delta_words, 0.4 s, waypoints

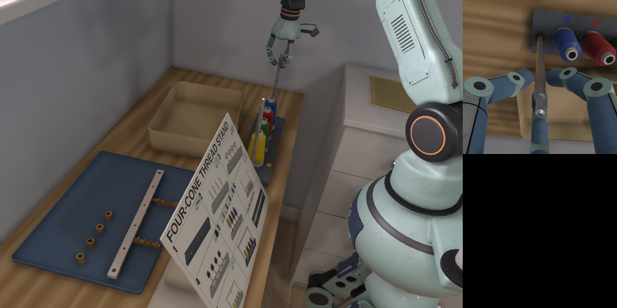R 217 505 1172, 0 100 0, -61 0 -79, 17, tips 0 -17 146, 14 8 146, -15 8 147. Base. Camera 751, 6 61 79, 99 -10 0

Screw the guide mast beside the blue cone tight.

R right 0 ccw 44 close 12t500507500i495497500m507496500 B500500500
